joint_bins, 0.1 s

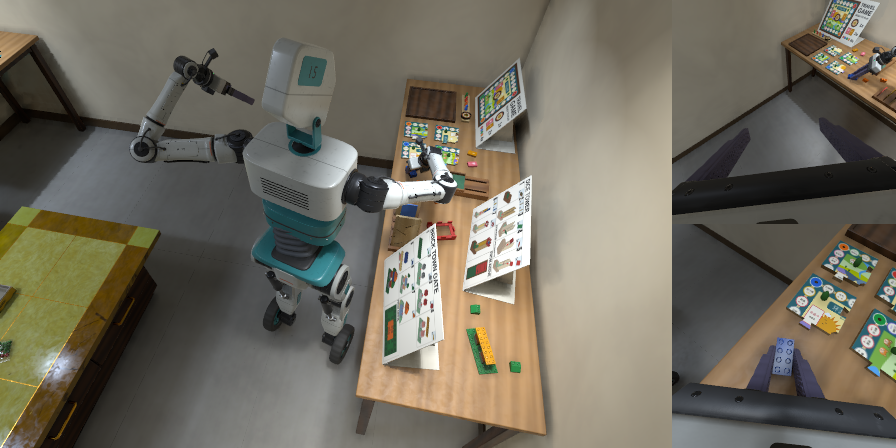R joints 63 38 -83 62 -90 42 -28, 643 -223 19, 38 36 -85, 69 -72 0, 31. L joints 92 124 -47 128 -57 82 -2, 296 419 451, 65 -20 -73, -27 -96 1, 128. Torso joints 389. Base. Camera -743 -507 1391, 54 27 -80, 45 -90 0

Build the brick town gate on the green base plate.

136 133 121 137 131 129 138 42 129 129 127 129 128 128 127 255 129 128 128 128
